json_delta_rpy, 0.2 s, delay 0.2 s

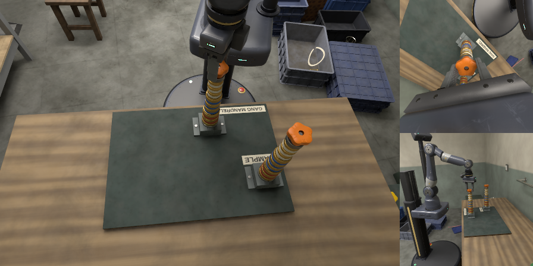R 438 16 273, 0 0 -100, -96 26 0, 44. Base. Camera 820 31 674, -47 -5 -88, -18 98 4

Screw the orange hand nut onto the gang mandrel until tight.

{"arm": {"position": {"x": -0.8, "y": 0.2, "z": -0.1}, "rotation": {"roll": 0.0, "pitch": -0.1, "yaw": -22.8}, "grip": 0.32}}
